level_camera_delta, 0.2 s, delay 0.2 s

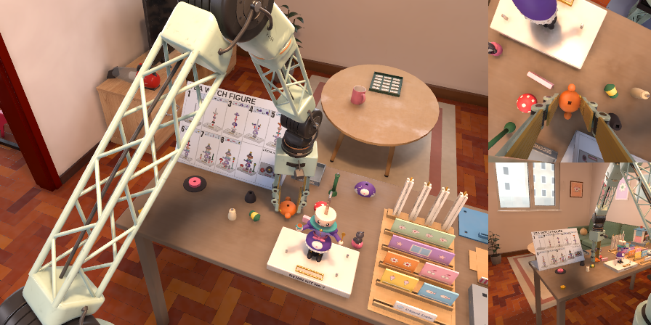R 171 917 839, 0 100 0, -100 0 10, 57. Camera 956, 2 66 75, 100 -3 0

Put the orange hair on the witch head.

R506414481500483500496
